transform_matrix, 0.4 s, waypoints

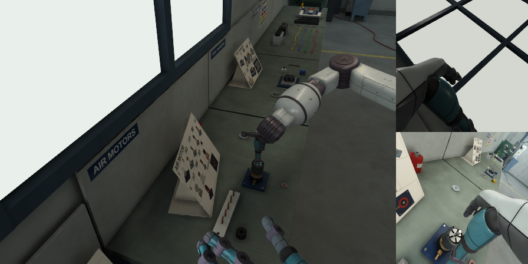R 661 -277 176, 3 0 -100, 19 -98 1, 74, tips 22 -8 153, 22 118 155, 9 55 93. L 569 454 601, 79 -59 17, -50 -77 -39, 119, tips 21 13 152, 30 -130 154, 6 -130 154. Base. Camera 525 738 1003, 32 -75 -58, -93 -37 -2
right matrix: 0.981 0.192 0.034 0.661 0.192 -0.981 -0.001 -0.277 0.033 0.008 -0.999 0.176; gripper: 0.074; thumb: 0.022 -0.008 0.153; index: 0.022 0.118 0.155; middle: 0.009 0.055 0.093
left matrix: -0.366 -0.497 0.786 0.569 -0.221 -0.775 -0.593 0.454 0.904 -0.391 0.174 0.601; gripper: 0.119; thumb: 0.021 0.013 0.152; index: 0.030 -0.130 0.154; middle: 0.006 -0.130 0.154
base: 0.000 0.000 0.000

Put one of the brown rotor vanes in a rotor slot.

right matrix: 0.796 0.603 0.047 0.674 0.604 -0.797 -0.012 -0.229 0.030 0.037 -0.999 0.176; gripper: 0.055; thumb: 0.021 0.004 0.153; index: 0.022 0.100 0.155
left matrix: -0.365 -0.496 0.788 0.570 -0.221 -0.776 -0.591 0.454 0.904 -0.390 0.174 0.601
